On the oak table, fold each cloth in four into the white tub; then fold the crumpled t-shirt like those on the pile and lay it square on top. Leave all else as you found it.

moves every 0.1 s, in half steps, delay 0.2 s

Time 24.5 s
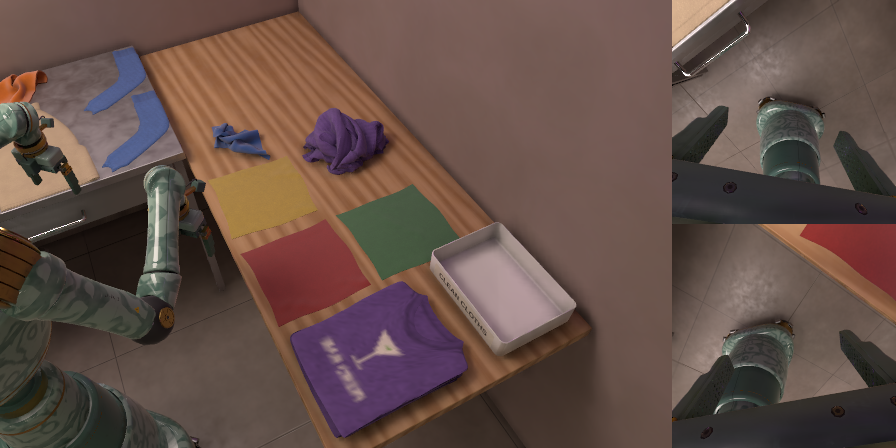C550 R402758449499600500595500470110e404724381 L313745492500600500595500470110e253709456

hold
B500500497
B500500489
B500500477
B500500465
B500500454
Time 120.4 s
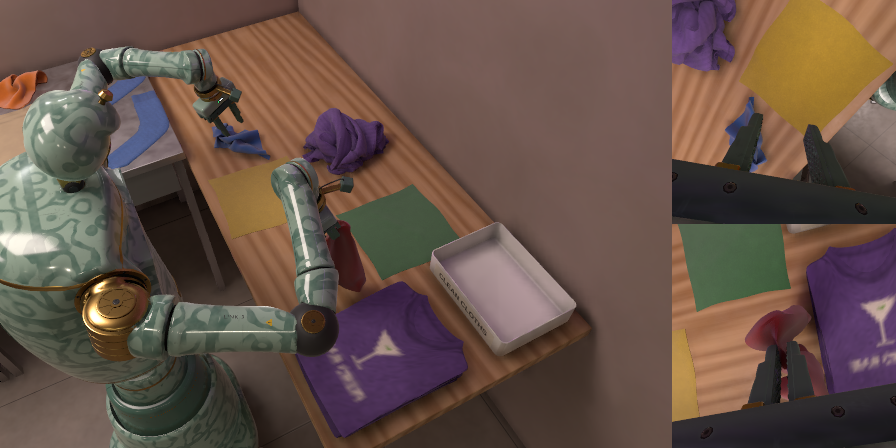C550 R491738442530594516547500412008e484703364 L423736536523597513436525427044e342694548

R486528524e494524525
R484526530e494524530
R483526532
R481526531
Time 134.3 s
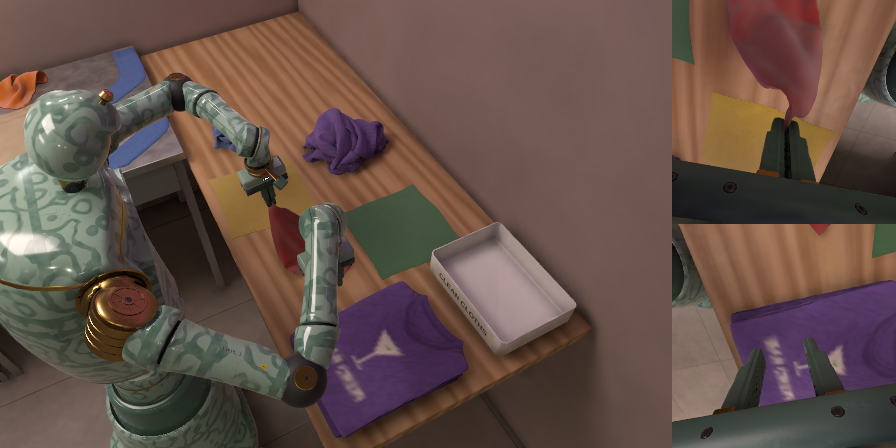C550 R487754417500600500588500547040e479720349 L450758487507600504412508453002e394704535

L509430484505500489500
L511432484505500489500
L517438483504500491500
L521440483507500490500e519464484
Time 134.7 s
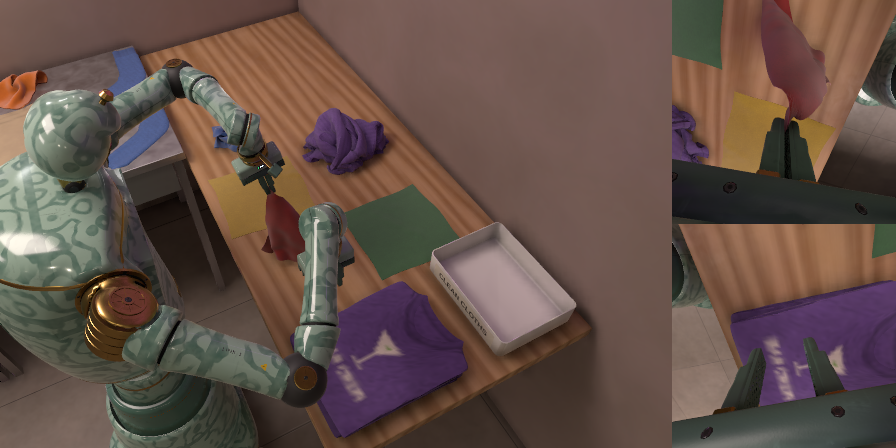C550 R487754417500600500588500547040e479720349 L452743484515599508413517454002e397693534

L521440483505500489500
L520440485505500489500
L520440485505500489500
L521440483505500489500
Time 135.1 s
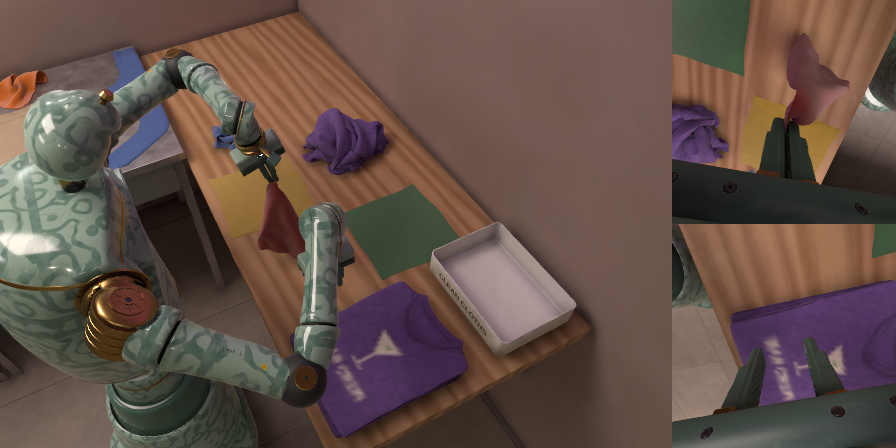C550 R487754417500600500588500547040e479720349 L456732481521597512414524454002e400685531

L519446484505500489500
L511464491
L504486498502500497500
L500498500
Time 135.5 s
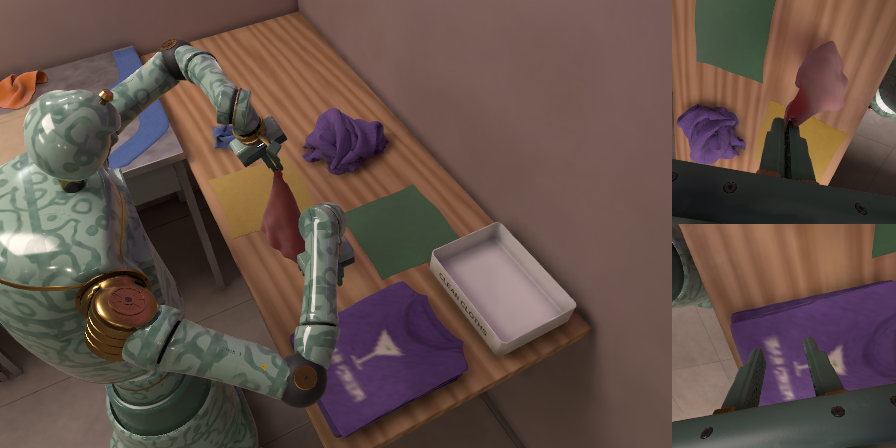C550 R487754417500600500588500547040e478720349 L460719477528595515416532455002e403676527

hold
hold
hold
hold
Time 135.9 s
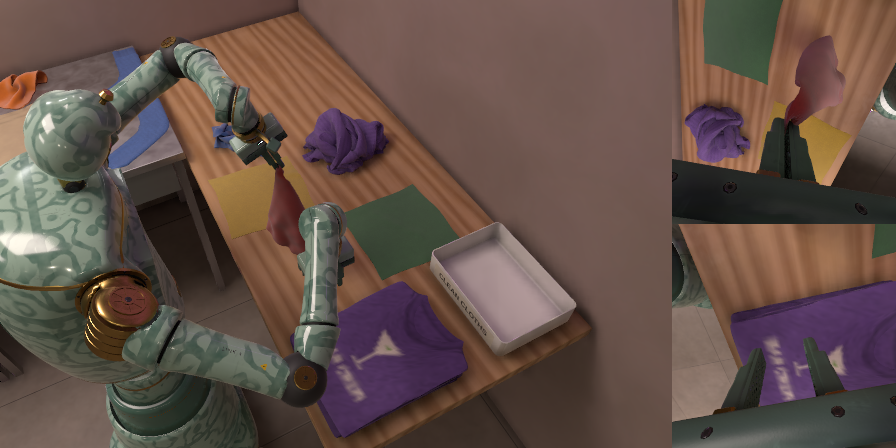C550 R487754417500600500588500547040e479720349 L461716477530594517417534456002e403674526

hold
hold
hold
hold
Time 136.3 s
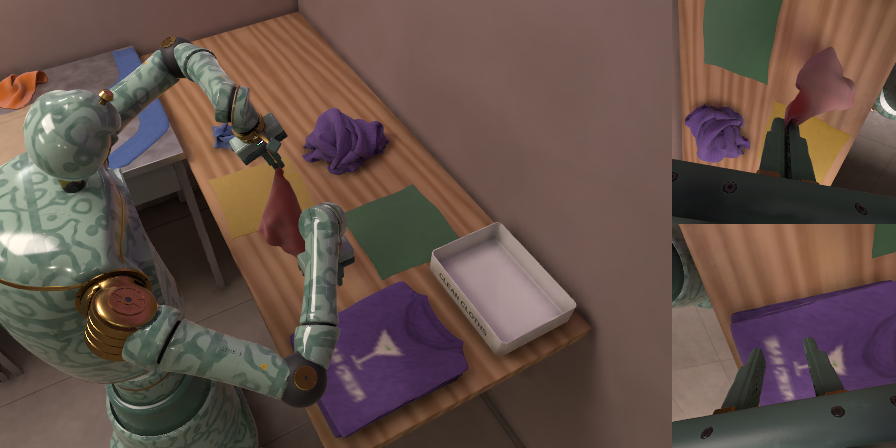C550 R487754417500600500588500547040e478720349 L461716476530594517417534456002e403674526

hold
hold
hold
hold
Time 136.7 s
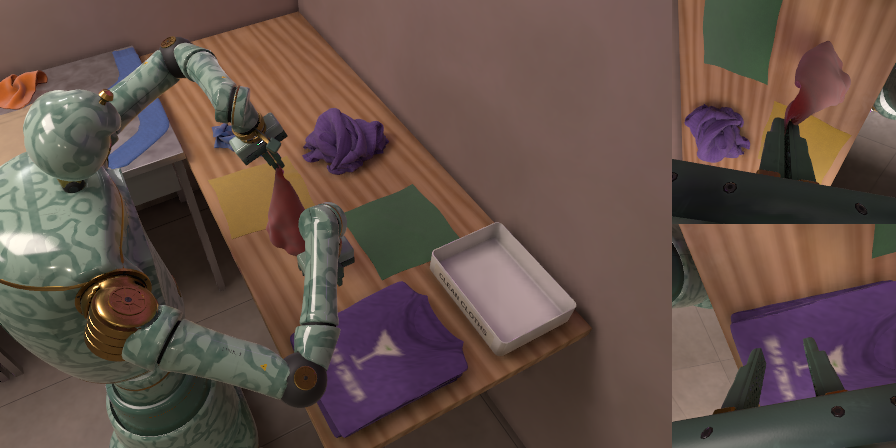C550 R487754417500600500588500547040e478720349 L461716477530594517417534456002e403674526

hold
hold
hold
hold
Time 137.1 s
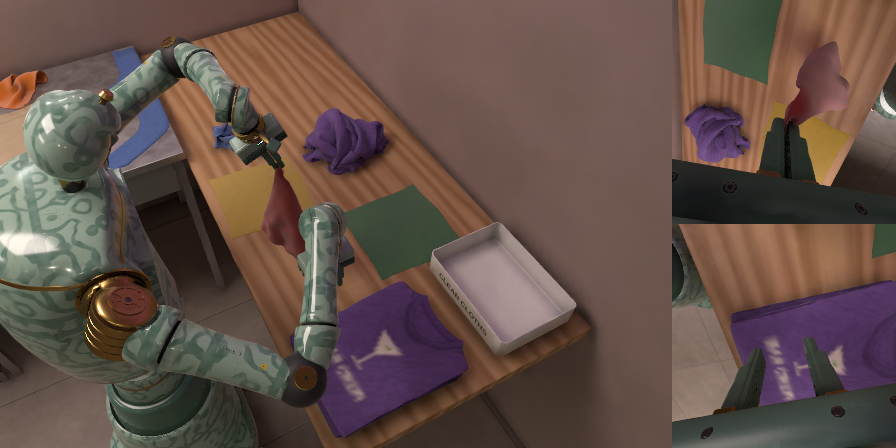C550 R487754417500600500588500547040e478720349 L461716477530594517417534456002e403674526

hold
hold
hold
hold
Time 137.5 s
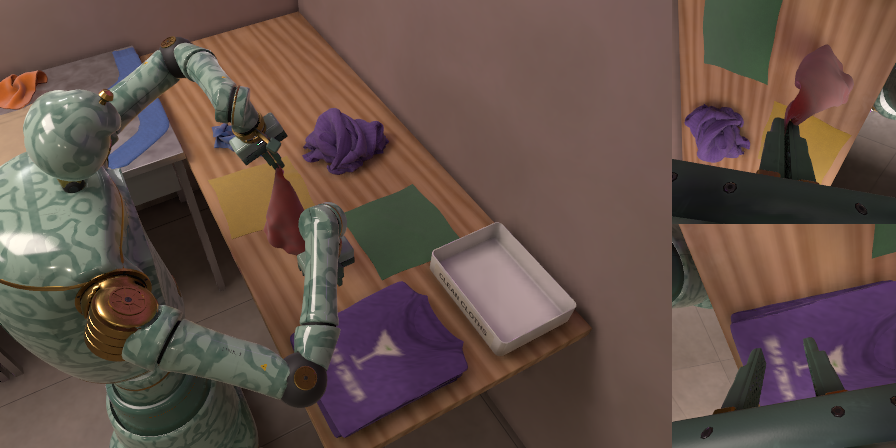C550 R487754417500600500588500547040e478720349 L461716477530594517417534456002e403674526

hold
hold
hold
hold
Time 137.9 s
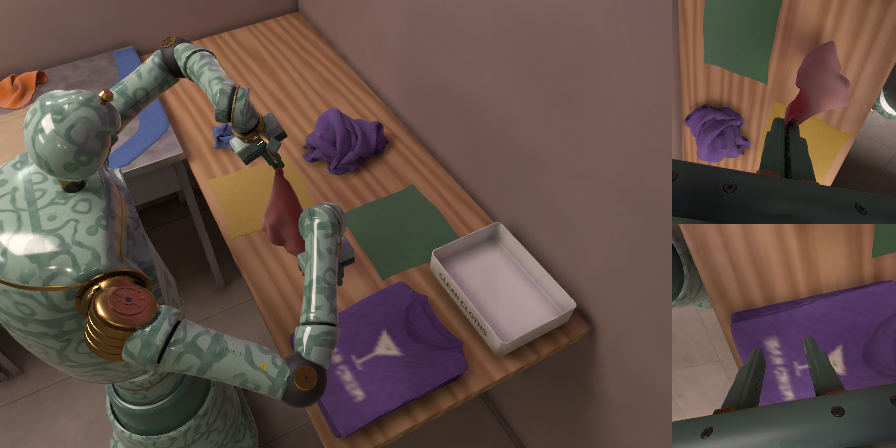C550 R487754417500600500588500547040e478720349 L461716477530594517417534456002e403674526

hold
hold
hold
hold
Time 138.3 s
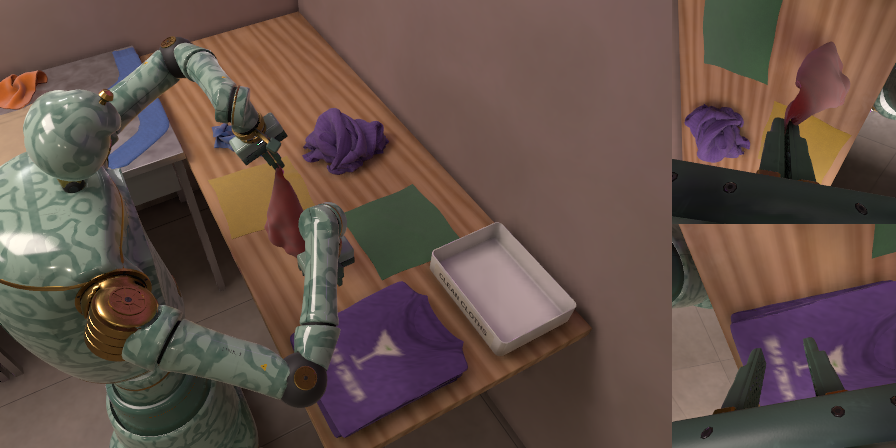C550 R487754417500600500588500547040e478720349 L461716477530594517417534456002e403674526

hold
hold
hold
hold
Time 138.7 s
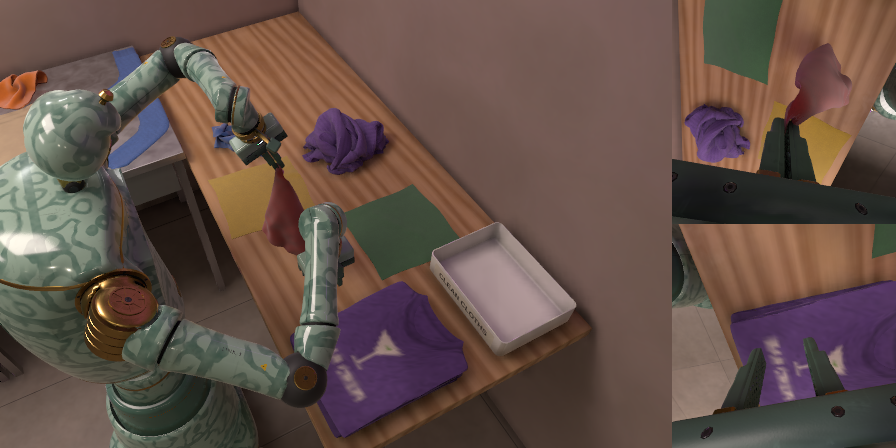C550 R487754417500600500588500547040e478720349 L461716477530594517417534456002e403674526

hold
hold
hold
hold
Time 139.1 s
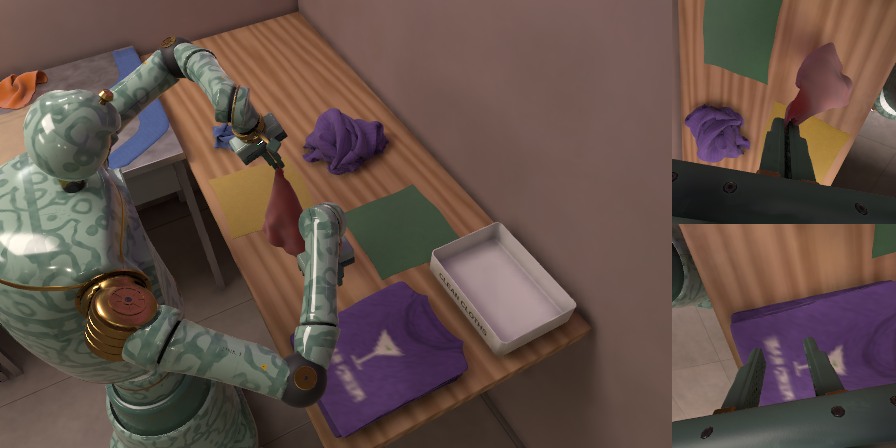C550 R487754417500600500588500547040e478720349 L461716477530594517417534456002e403674526

hold
hold
hold
hold
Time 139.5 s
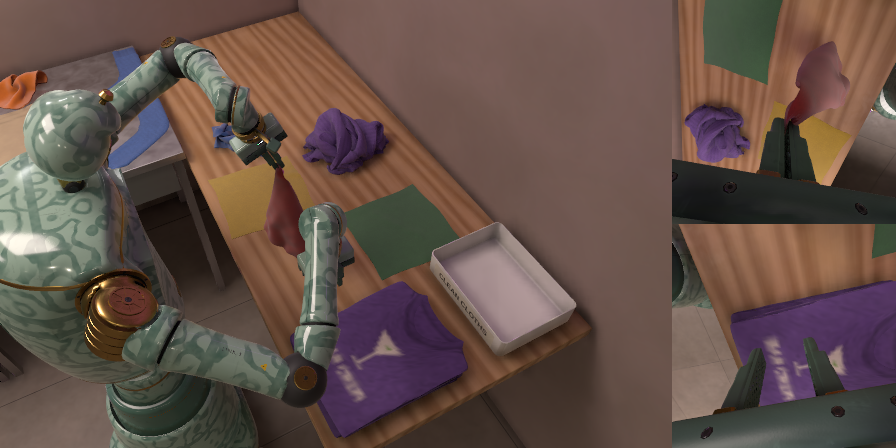C550 R487754417500600500588500547040e478720349 L461716477530594517417534456002e403674526

hold
hold
hold
hold
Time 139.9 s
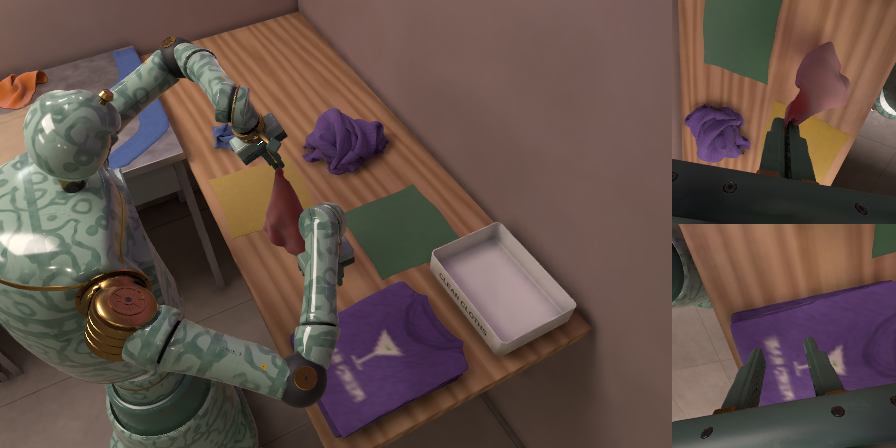C550 R487754417500600500588500547040e478720349 L461716477530594517417534456002e403674526

hold
hold
R490500510512510501500 L507498500
R482502519522520503503 L515498503
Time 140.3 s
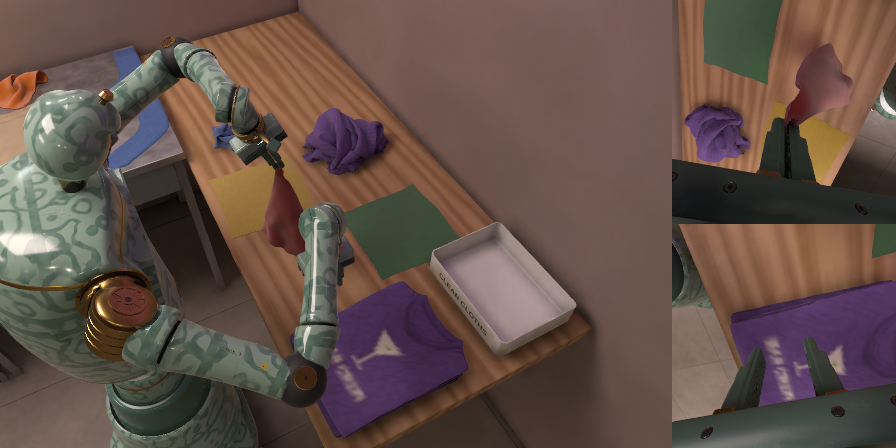C550 R487754417500600500588500547040e478720349 L461716477530594517417534456002e403674526

R477504523527526504500 L519500504
R477504523527526504500 L520500502
R478502524528526502500 L519498501
R478502524529526503500 L519498501
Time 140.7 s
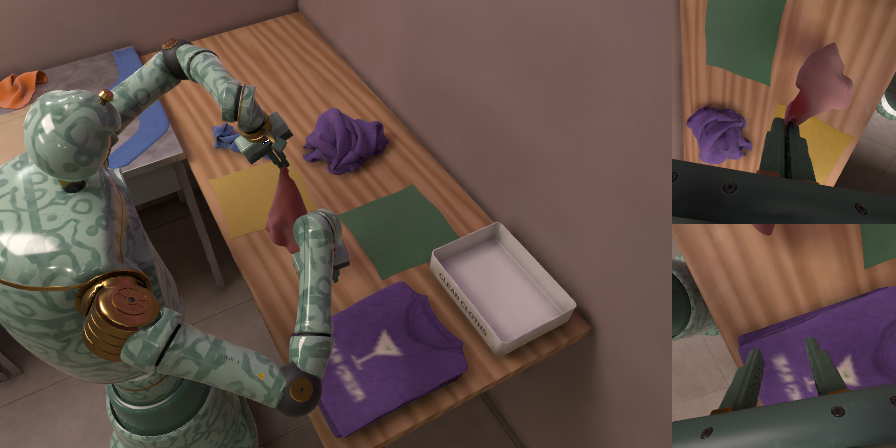C550 R484754421499599515594496534043e476725347 L464716477530594517417534456002e404675525

R478502524528526505500 L518498503
R478502524528526505504 L518498503
R478502524528526502500 L520498502
R480502522528526502503 L519500501
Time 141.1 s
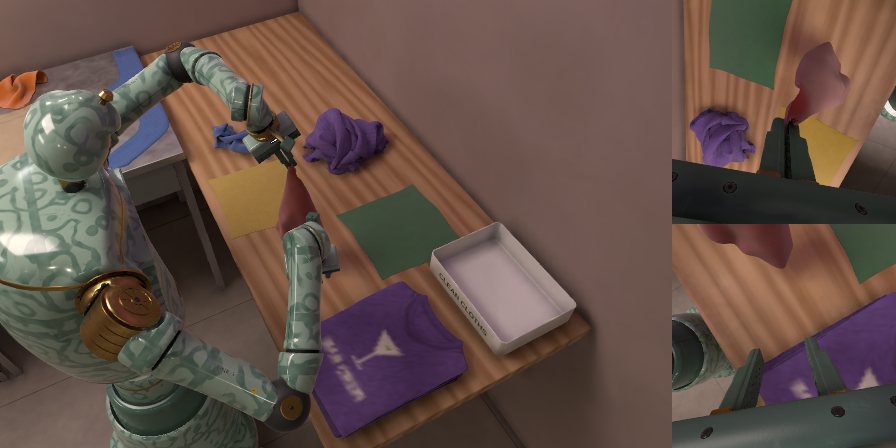C550 R479755426501594535599494514043e471733343 L468716478530594517417534456002e406676524

R480500522528524502500 L518500503
R480500522528524505500 L518500503
R481500523528524505500 L519498504
R481500523528526502500 L520498502e512512489
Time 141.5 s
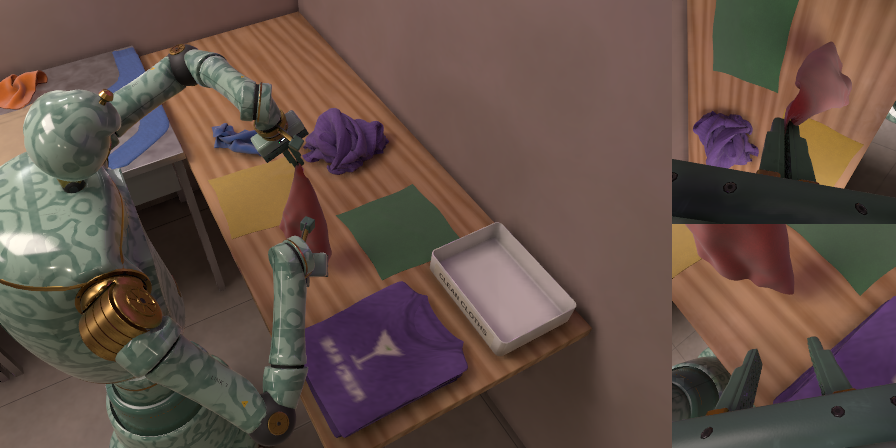C550 R475755431507585552600496494048e464741340 L473716478530594517417534456002e408677522

R480502535528522498500 L516498501
R480502549527516492500e438558530 L512498501
R479504558527512490500 L510500502
R480504557527514490500 L510500502
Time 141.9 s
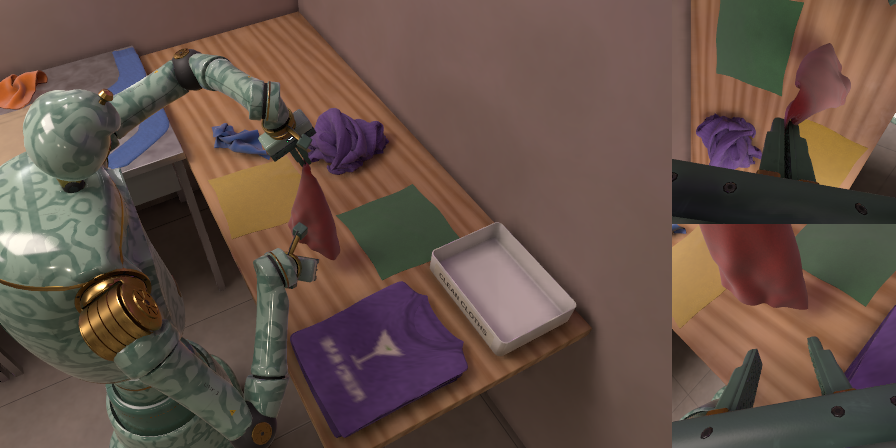C550 R471755438516573566597500477048e454750340 L477716479530594517417534456002e410679520

R480504557527514490500 L512498501
R481502555527514490500 L512498501
R479502554527514490500 L512498501
R478504556527514490500 L512498501
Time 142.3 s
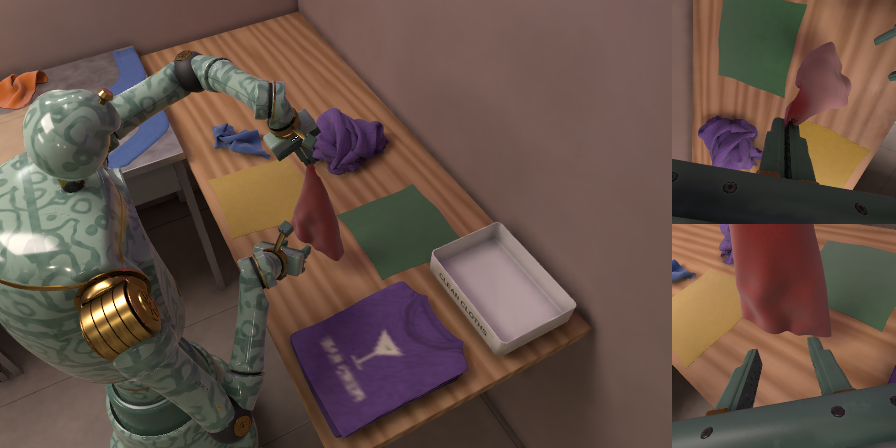C550 R468756448527560576595499468048e440761347 L479716479530594517417534456002e411679519

R478504556528512488500 L512498501
R479502551527512490500 L509498501
R485500531516508494500 L504500501
R492500511507502497500
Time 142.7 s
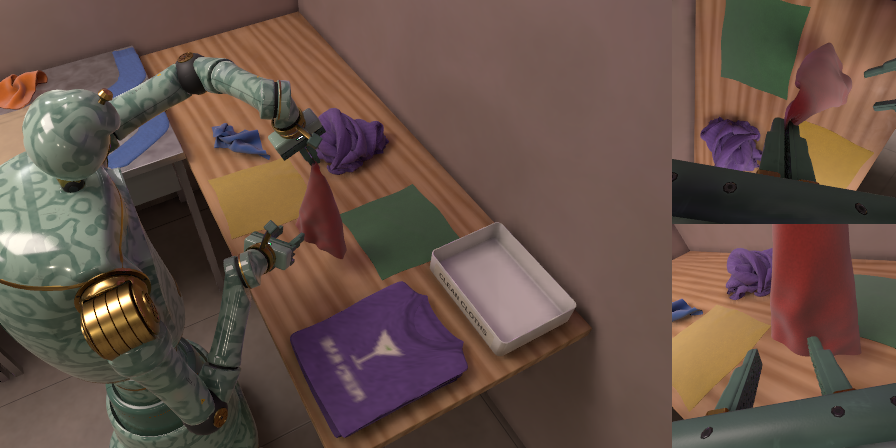C550 R464756461540539583590500457048e426768354 L482716479530594517417534456002e413680517

R499500502
hold
L500498500
hold
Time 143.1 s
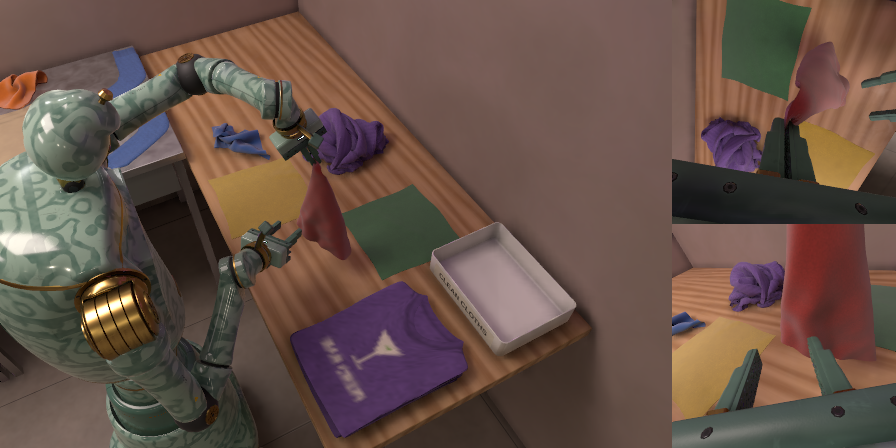C550 R463756464542534584589500455048e420769356 L482716479530594517417534456002e413680517

hold
hold
hold
hold
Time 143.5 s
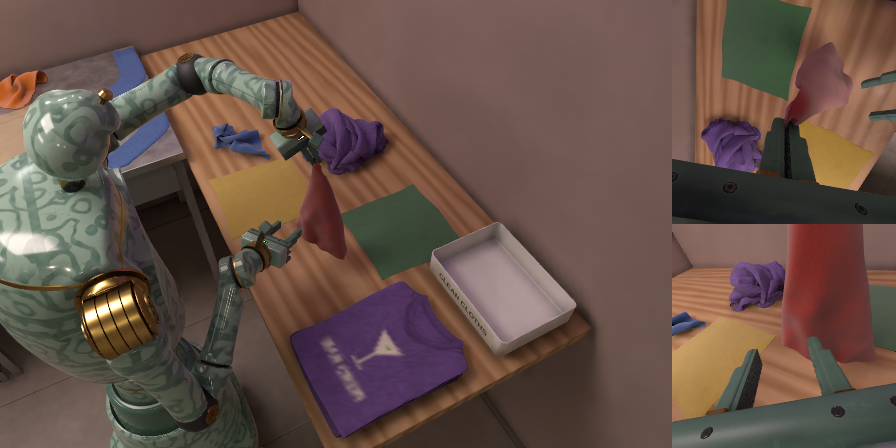C550 R463756464542534584589500455048e420769356 L482716479530594517417534456002e413680517

hold
hold
hold
hold
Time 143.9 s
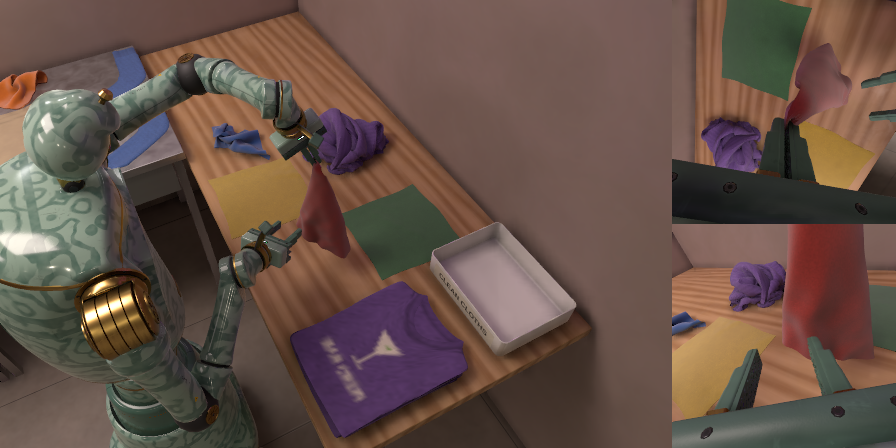C550 R463756464542534584589500455048e420769356 L482716479530594517417534456002e413680517

hold
hold
hold
hold
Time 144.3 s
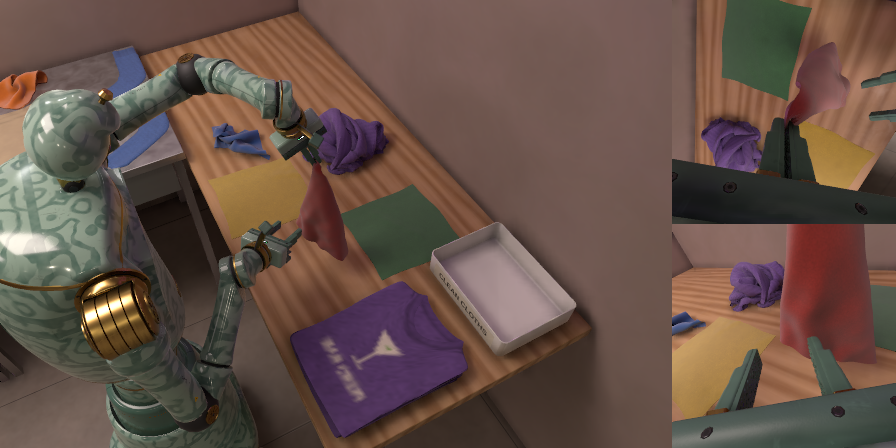C550 R463756464542534584589500455048e420769356 L482716479530594517417534456002e413680517

hold
hold
hold
hold
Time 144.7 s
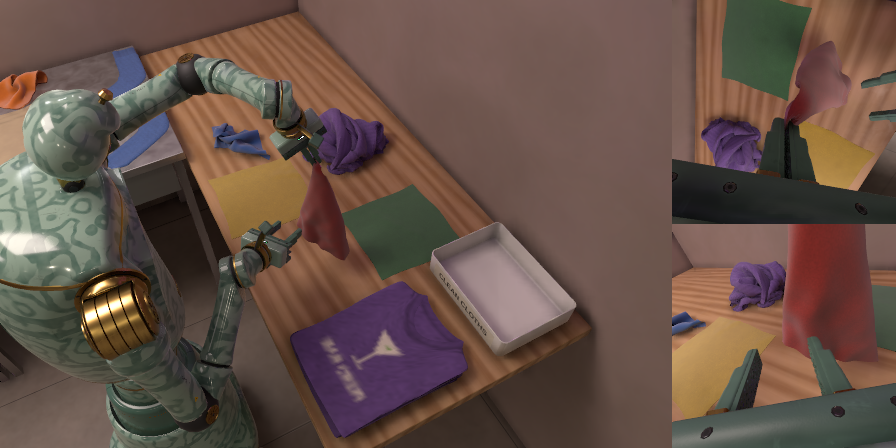C550 R463756464542534584589500455048e420769356 L482716479530594517417534456002e413680517

hold
hold
hold
hold
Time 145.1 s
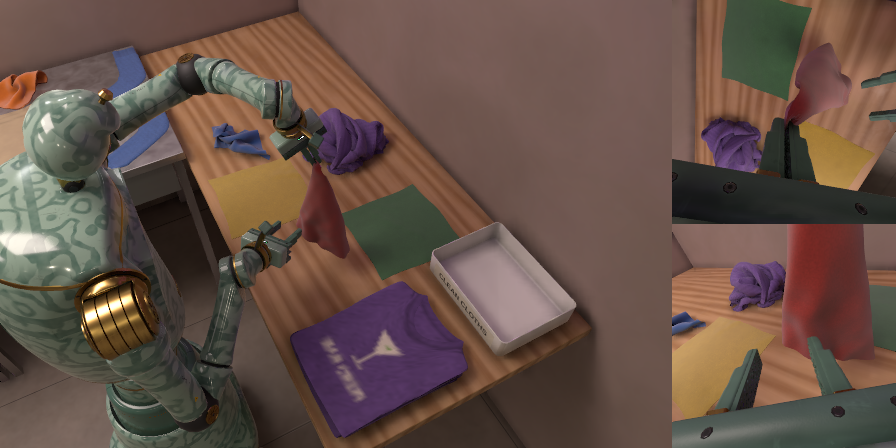C550 R463756464542534584589500455048e420769356 L482716479530594517417534456002e413680517

hold
hold
hold
hold
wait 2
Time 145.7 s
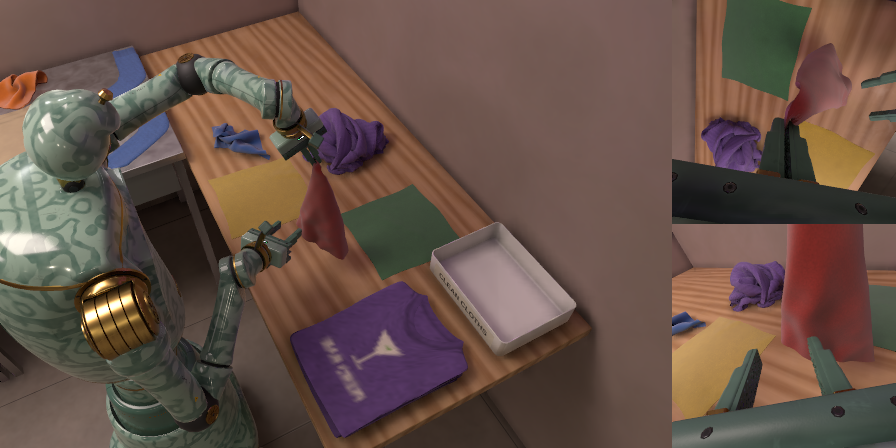C550 R463756464542534584589500455048e420769356 L482716479530594517417534456002e413680517

hold
hold
R501498498500502500500 L498498503500490500500
R502498497 L497498505500478500500
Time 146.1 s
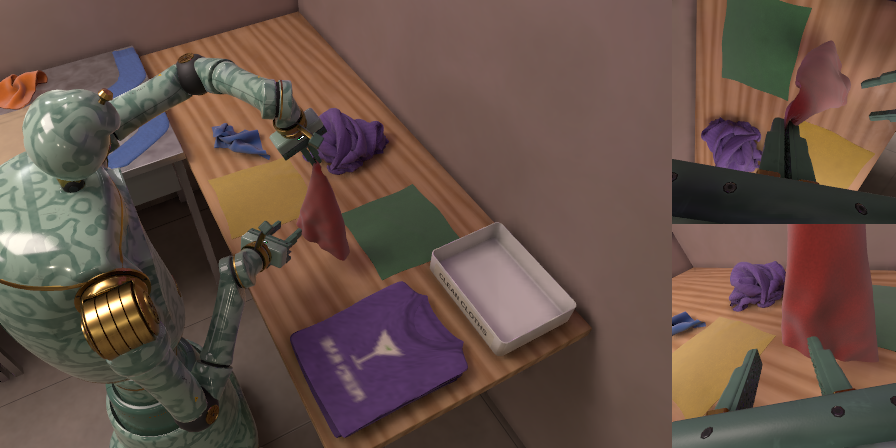C550 R463756464542534584589500455048e420769356 L482716479530594517417534456002e413680517

R503498495500504500500 L495498507501474498500
R503498495 L497498505501474498500
R505498496500504500500 L495500507500474500500
R505500496 L497498508500474500500
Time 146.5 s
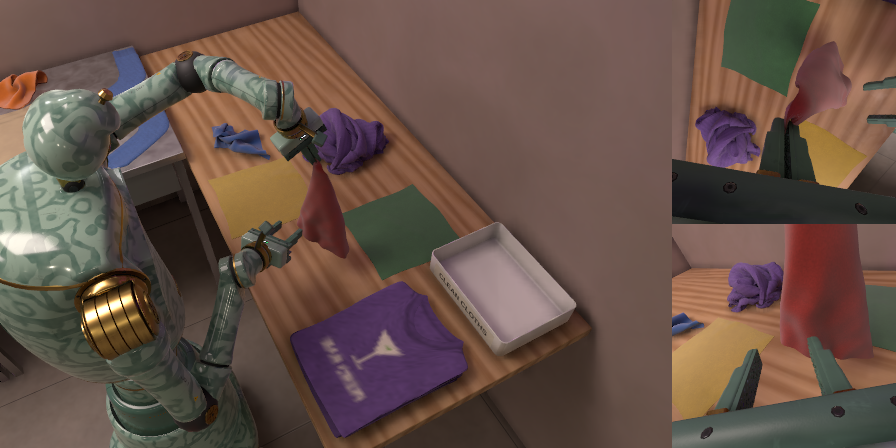C550 R463756463543534583589500454048e420769356 L482716480528594520423535446002e413678516

R503500495500504500500 L495500507500474500500
R503498495 L497498505500474500500
R503498495500504500500 L497498505500474500500
R505498496 L495498507500474500500
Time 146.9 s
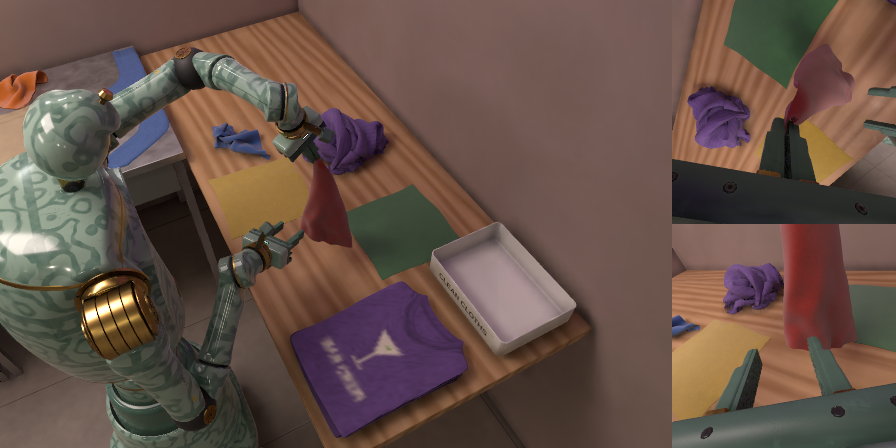C550 R464756463545534582587500451048e419769356 L481716482524594525435535432002e413674514

R505498496500504500500 L495498507498474499500
R505498496 L495500507498474499500
R503498495500504500500 L495498507500472500500
R503498495 L497498505500474500500
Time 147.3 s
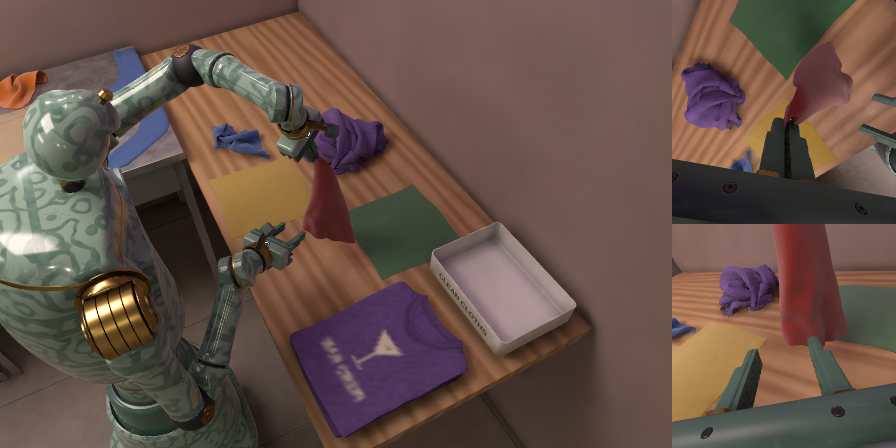C550 R465756462547534581586500449048e418769357 L481716483518594529449535421002e414671512

R503498495500504500500 L495498504500474500500
R505498496 L494498505500474500500
R505498496500504500500 L495500507500474500500
R506500495 L497498505500474500500
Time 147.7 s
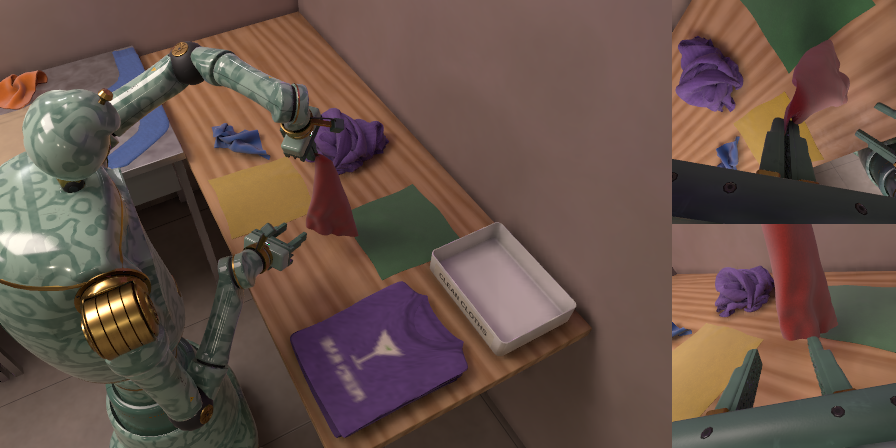C550 R466756461549534580585500447048e417770357 L480716484513594532465534413002e414668510

R503500495500504500500 L495498504500474500500
R503498495 L497498505501476498500
L498498503501484498500
hold
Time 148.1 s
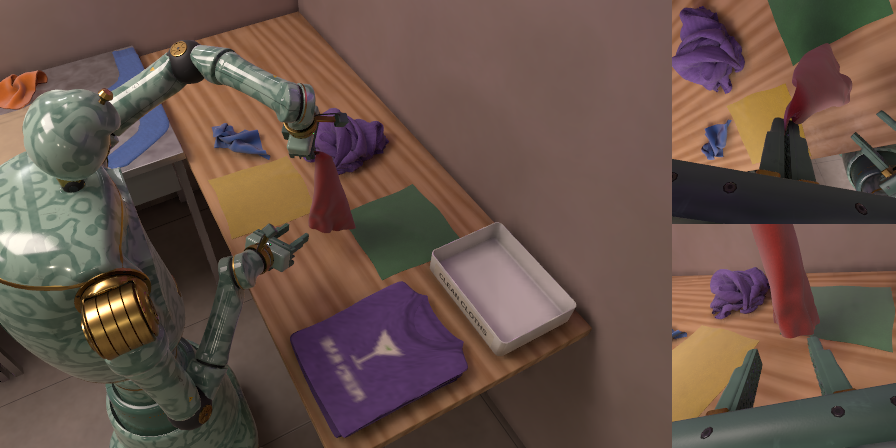C550 R468756460551534579584500445048e416770357 L479716486506594534482534408002e415665507

L498500499
hold
hold
hold
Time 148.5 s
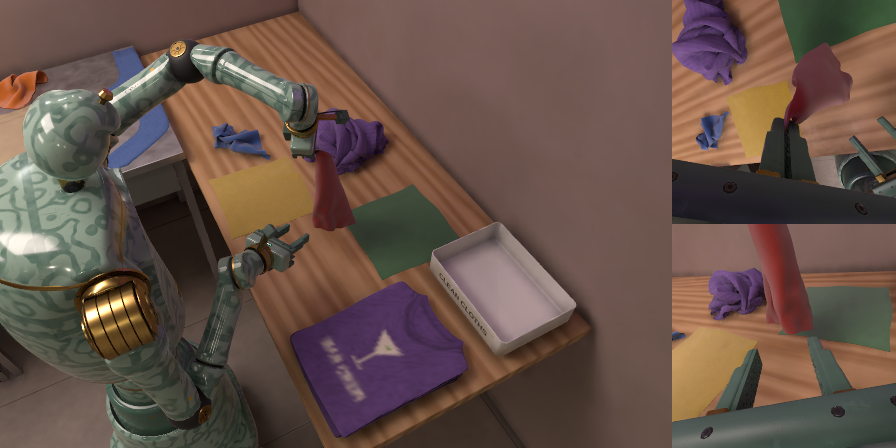C550 R468755460552534578583500445048e416770357 L479716486504594535489535407002e415664506

hold
hold
hold
hold
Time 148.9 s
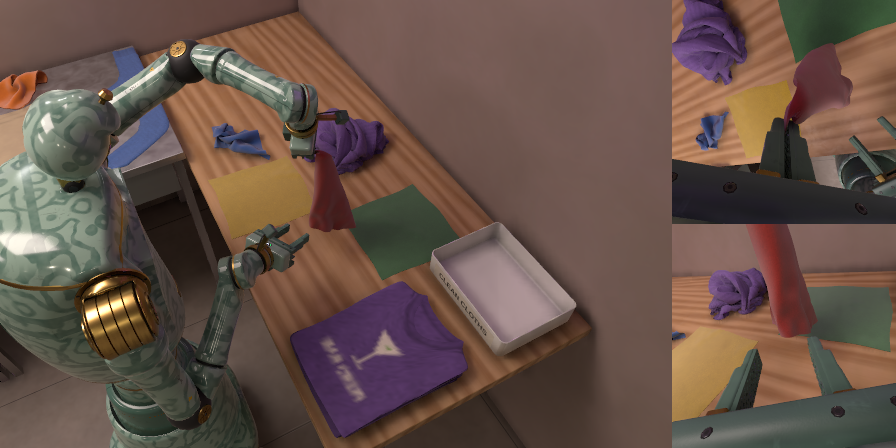C550 R468755460552534578583500445048e416770357 L479716486504594535489535407002e415664506

hold
hold
hold
hold
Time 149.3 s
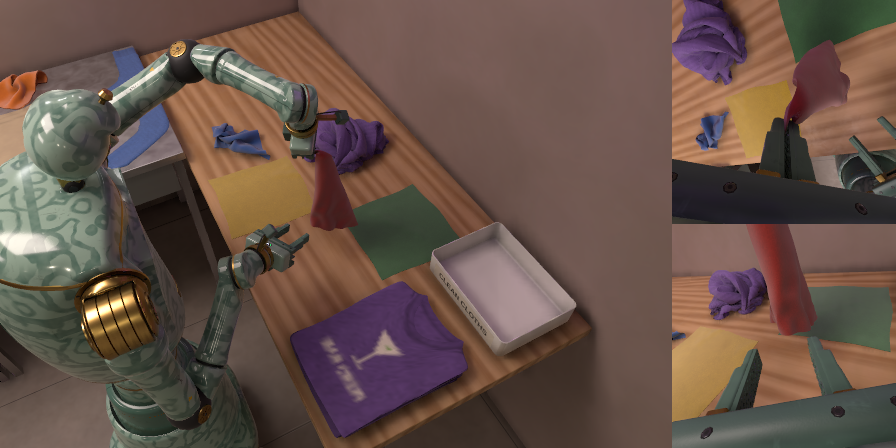C550 R468755460552534578583500445048e416770357 L479716486504594535489535407002e415664506

hold
hold
hold
hold
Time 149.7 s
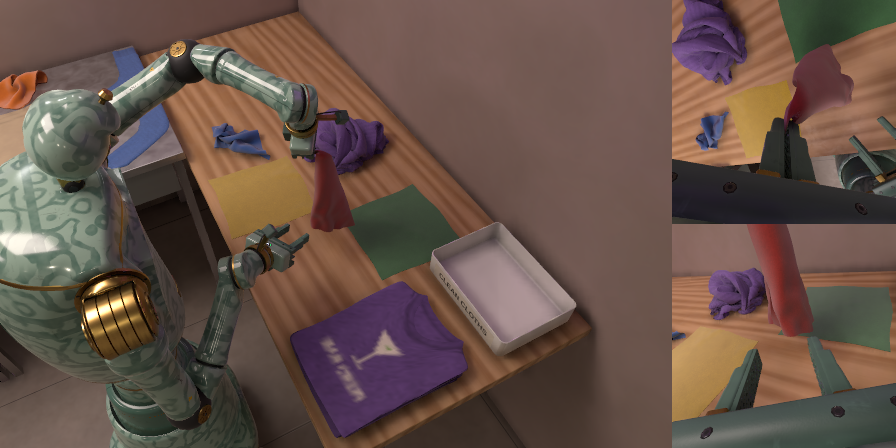C550 R468755460552534578583500445048e416770357 L479716486504594535489535407002e415664506

hold
hold
hold
hold
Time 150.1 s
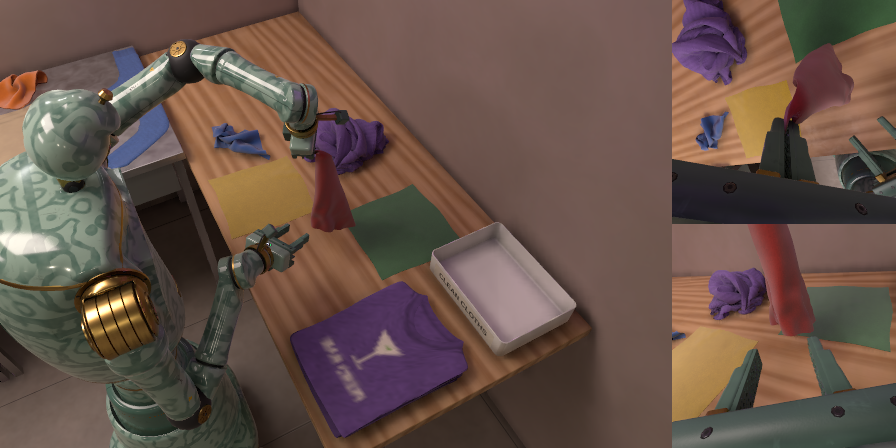C550 R468755460552534578583500445048e416770357 L479716486504594535489535407002e415664506

hold
hold
hold
hold
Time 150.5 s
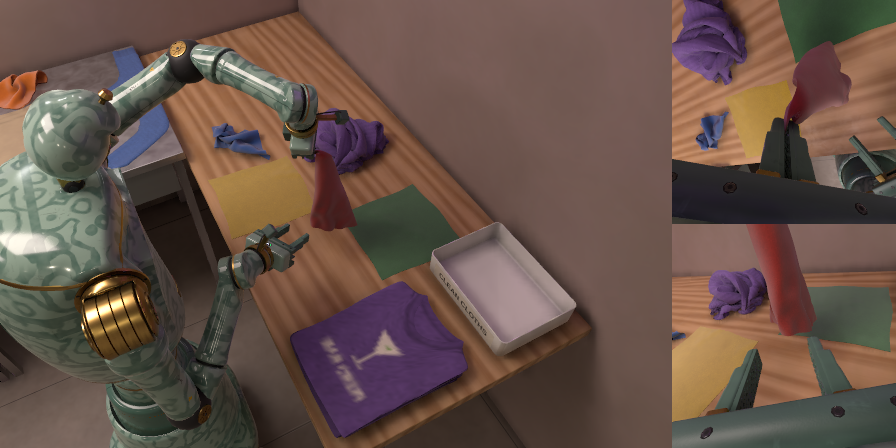C550 R468755460552534578583500445048e416770357 L479716486504594535489535407002e415664506

hold
R508504510
R515508520500500500497
R517510524
R517510524
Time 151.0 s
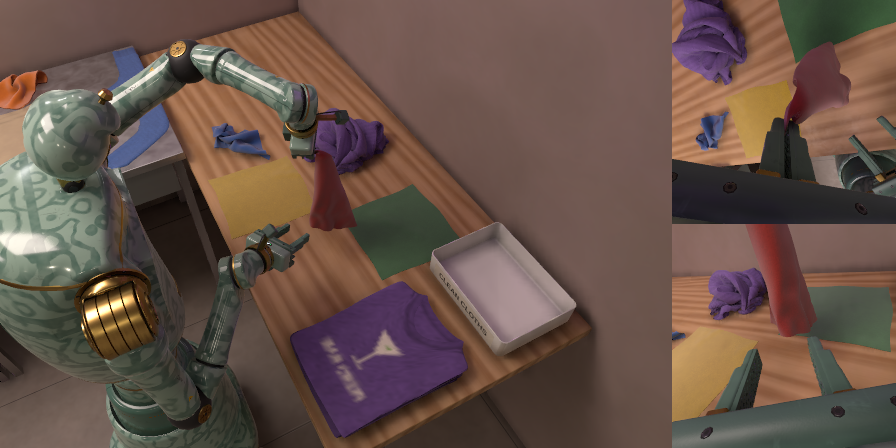C550 R469756460552534578583500445048e417770358 L479716486504594535489535407002e415664506

R518512523
R518510523500500500496
R518510523
R517510524
